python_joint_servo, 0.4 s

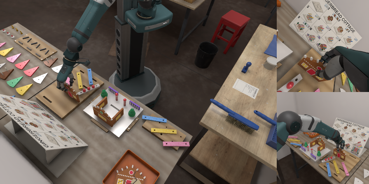R joints 69 54 73 17 -1, 325 -665 114, -2 0 -100, 37 -93 0, 24, tips 15 28 124, 24 67 125, 7 66 126. Torso joints 632. Base. Camera 1053 -728 941, -49 36 -79, 52 85 7
arm.servo_j([1.212, 0.943, 1.267, 0.289, -0.026])
arm.gripper.move(0.024)
arm.move_thumb(0.015, 0.028, 0.124)
arm.move_index(0.024, 0.067, 0.125)
arm.move_middle(0.007, 0.066, 0.126)
torso.move(0.632)
base.move(0.000, 0.000, 0.000)

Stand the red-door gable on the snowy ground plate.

arm.servo_j([1.212, 0.942, 1.268, 0.289, -0.026])
arm.gripper.move(0.008)
arm.move_thumb(0.015, 0.035, 0.124)
arm.move_index(0.024, 0.058, 0.125)
arm.move_middle(0.007, 0.056, 0.126)
